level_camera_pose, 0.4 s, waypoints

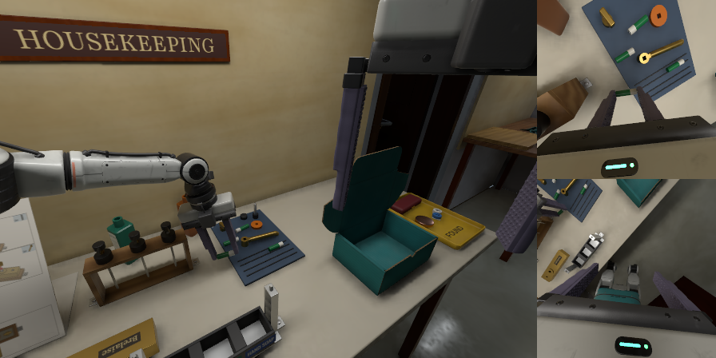R 140 125 177, 0 100 0, 90 0 -43, 128. L -120 459 467, 19 98 4, 97 -20 17, 49. Base. Camera 517, 0 45 89, 100 0 0
R535531294500600500590500457128 L470615367519598504597480517049 B500500500

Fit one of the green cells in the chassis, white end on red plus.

L464590365507600502599492514045
